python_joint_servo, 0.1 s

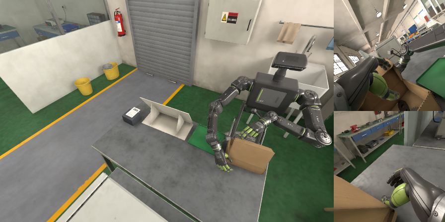R joints 68 26 -58 46 103 -58 6, 659 -121 854, -24 67 -70, 97 24 -10, 38, tips 16 19 125, 21 73 125, 4 73 125, -12 73 121, -27 75 109. L joints 73 19 -79 117 7 -70 75, 494 -103 981, 53 -35 -77, -69 34 -63, 79, tips 15 0 125, 24 -94 125, 4 -94 126, -10 -40 66, -21 -39 59. Torso joints 337. Base. Camera 1277 -226 1825, -63 -37 -69, -48 88 -3
right.servo_j([1.193, 0.450, -1.020, 0.799, 1.791, -1.006, 0.108])
right.gripper.move(0.038)
right.move_thumb(0.016, 0.019, 0.125)
right.move_index(0.021, 0.073, 0.125)
right.move_middle(0.004, 0.073, 0.125)
right.move_ring(-0.012, 0.073, 0.121)
right.move_little(-0.027, 0.075, 0.109)
left.servo_j([1.279, 0.324, -1.386, 2.047, 0.124, -1.226, 1.317])
left.gripper.move(0.079)
left.move_thumb(0.015, 0.000, 0.125)
left.move_index(0.024, -0.094, 0.125)
left.move_middle(0.004, -0.094, 0.126)
left.move_ring(-0.010, -0.040, 0.066)
left.move_little(-0.021, -0.039, 0.059)
torso.move(0.337)
base.move(0.000, 0.000, 0.000)

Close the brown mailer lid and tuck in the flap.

right.servo_j([1.190, 0.456, -1.021, 0.809, 1.790, -1.004, 0.113])
right.gripper.move(0.047)
right.move_thumb(0.016, 0.010, 0.125)
right.move_index(0.021, 0.072, 0.124)
right.move_little(-0.028, 0.075, 0.110)
left.servo_j([1.279, 0.321, -1.388, 2.021, 0.160, -1.222, 1.311])
left.move_middle(0.003, -0.093, 0.127)
left.move_little(-0.022, -0.039, 0.060)
